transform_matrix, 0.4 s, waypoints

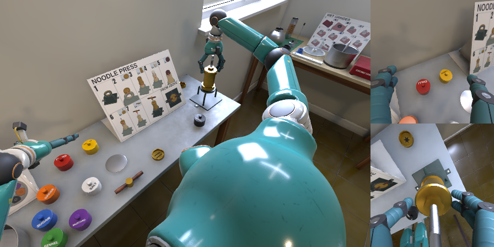R 488 -493 202, 0 -1 -100, -43 -90 1, 71, tips 0 -45 145, 12 43 146, -12 44 147. L 552 246 198, 71 -38 -60, -47 -88 0, 126, tips 0 75 145, 12 -74 147, -12 -74 147. Base. Camera -2 208 691, 46 -51 -73, -71 -71 5
right matrix: 0.903 -0.429 -0.001 0.488 -0.429 -0.903 -0.009 -0.493 0.003 0.008 -1.000 0.202; gripper: 0.071; thumb: 0.000 -0.045 0.145; index: 0.012 0.043 0.146; middle: -0.012 0.044 0.147
left matrix: 0.524 -0.473 0.708 0.552 -0.284 -0.881 -0.379 0.246 0.803 -0.003 -0.596 0.198; gripper: 0.126; thumb: 0.000 0.075 0.145; index: 0.012 -0.074 0.147; middle: -0.012 -0.074 0.147
base: 0.000 0.000 0.000

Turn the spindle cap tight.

right matrix: 0.898 0.440 0.001 0.487 0.440 -0.898 -0.008 -0.494 -0.003 0.008 -1.000 0.202; gripper: 0.072; index: 0.012 0.044 0.146
left matrix: 0.524 -0.473 0.708 0.552 -0.284 -0.881 -0.378 0.246 0.803 -0.003 -0.596 0.198
